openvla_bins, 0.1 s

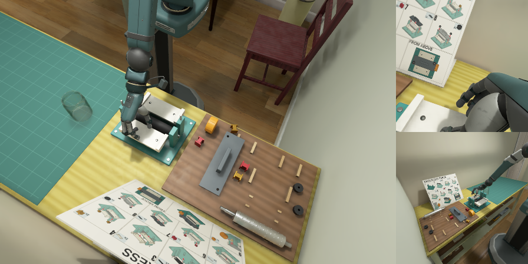R -194 -7 766, 20 65 74, -61 67 -42, 33, tips 22 20 125, 21 76 126, 5 60 106. Base. Camera 790, 9 -45 -89

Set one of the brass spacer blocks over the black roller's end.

128 127 125 128 128 128 90 128 128 128 128 128 128 128 129 129 128 128 128
